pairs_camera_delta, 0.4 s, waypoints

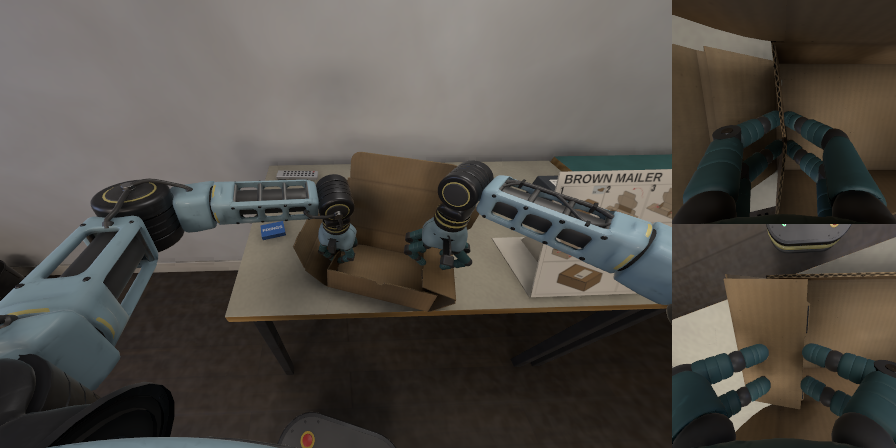R 224 89 561, 3 70 72, -96 -17 21, 28, tips 19 -21 109, 19 24 109, -19 24 109, -19 -21 109. L 8 77 630, 5 56 82, 96 19 -19, 0, tips 18 5 130, 19 -8 130, -19 -7 130, -19 7 130. Base. Camera 552, 0 -69 -72

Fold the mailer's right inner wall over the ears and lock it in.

R: position x=-52 y=-21 z=+5 rotation rx=+0.1 ry=-1.2 rz=+1.2 grip=-2 thumb thumb_x=+0 thumb_y=+0 thumb_z=+0 index index_x=+0 index_y=-2 index_z=+0 middle middle_x=+0 middle_y=-2 middle_z=+0 ring ring_x=+0 ring_y=+0 ring_z=+0 | L: position x=-1 y=+3 z=+4 rotation rx=-0.2 ry=+0.0 rz=+0.0 thumb thumb_x=-1 thumb_y=-14 thumb_z=-7 index index_x=+0 index_y=+17 index_z=-8 middle middle_x=+0 middle_y=+17 middle_z=-9 ring ring_x=+0 ring_y=-15 ring_z=-7 | base forward=+0 left=+0 turn_left=+0.0
